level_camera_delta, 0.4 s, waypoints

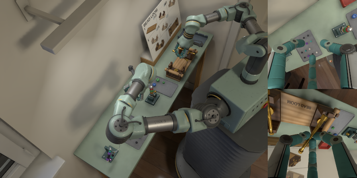R 165 1172 1013, -26 96 -11, -65 -26 -71, 6, tips 0 -14 147, 9 5 145, -8 5 145. L -111 1049 679, -30 93 21, 53 -2 85, 42, tips 0 29 147, 25 -14 147, -25 -14 146. Base. Camera 1309, -9 83 55, 99 11 0

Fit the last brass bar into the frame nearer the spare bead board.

R481521466479476500494t500509496i501495499m500494499 L500500500i500500500m500500500 B500501500
